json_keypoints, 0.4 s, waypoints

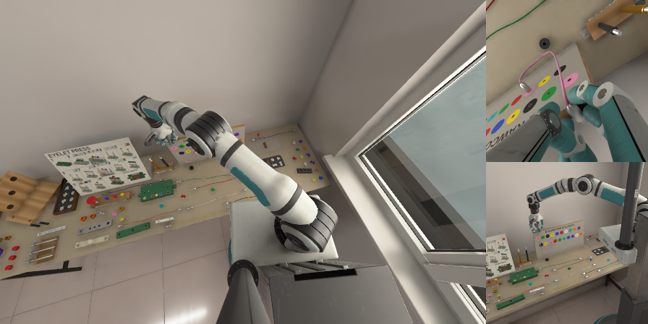R 563 538 277, 4 0 -100, 98 19 4, 38, tips 0 28 100, 15 -5 147, 16 21 147, -16 21 147, -15 -5 147. Base. Camera 8 185 996, 48 -4 -88, -8 -100 0
{"arm": {"points": [557.5, 538.0, 396.4, 534.4, 533.0, 275.3, 591.4, 544.0, 277.9], "thumb": [0.0, 28.0, 100.4], "index": [15.3, -4.7, 146.7], "middle": [15.8, 21.3, 147.0], "ring": [-16.0, 21.3, 146.9], "little": [-15.1, -5.1, 146.7]}, "base": [0.0, 0.0, 0.000]}

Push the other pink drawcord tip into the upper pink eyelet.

{"arm": {"points": [524.7, 531.4, 385.4, 532.7, 532.8, 262.2, 587.2, 543.3, 279.5], "thumb": [0.0, 27.9, 100.8], "index": [15.2, -4.7, 146.7], "middle": [16.5, 21.4, 146.7], "ring": [-16.2, 21.9, 146.6], "little": [-15.0, -5.1, 146.7]}}
